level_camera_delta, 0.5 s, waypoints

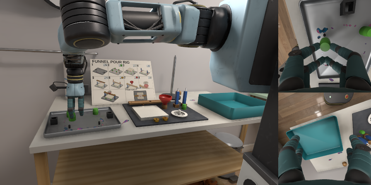R 572 49 847, 0 100 0, -100 0 -3, 112, tips 19 -66 131, 19 66 131, -19 66 131, -19 -66 131. L -243 269 610, 0 100 0, -28 0 96, 18, tips 18 18 129, 19 -16 130, -19 -4 126, -19 6 126. Base. Camera 338, 1 26 97, 100 -6 0

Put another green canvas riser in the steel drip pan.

R500500500500500500500 L489512496497500499485t501472486i501542470m500528478r500471479 B500500500
